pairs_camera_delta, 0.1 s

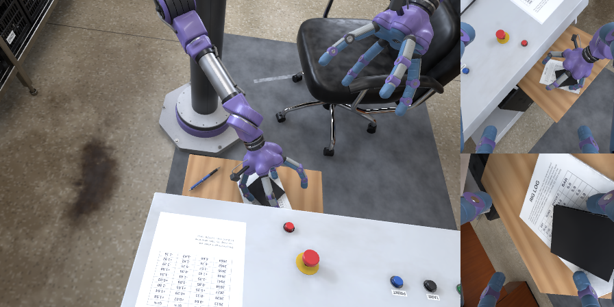R 148 120 1011, 40 80 45, 10 -53 84, 157, tips 0 -87 179, 89 6 179, 6 89 178, -87 0 179. L 308 -158 725, -51 81 27, -86 -49 -16, 195, tips 0 110 179, 110 0 179, 0 -110 179, -110 0 179. Camera 999, 8 -48 -87

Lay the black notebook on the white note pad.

R: position x=-3 y=-6 z=-6 rotation rx=-0.2 ry=+0.2 rz=-0.1 grip=-25 thumb thumb_x=+0 thumb_y=+13 thumb_z=+0 index index_x=-12 index_y=-5 index_z=+0 middle middle_x=-6 middle_y=-13 middle_z=+1 ring ring_x=+12 ring_y=+0 ring_z=+0 | L: position x=+0 y=+0 z=+0
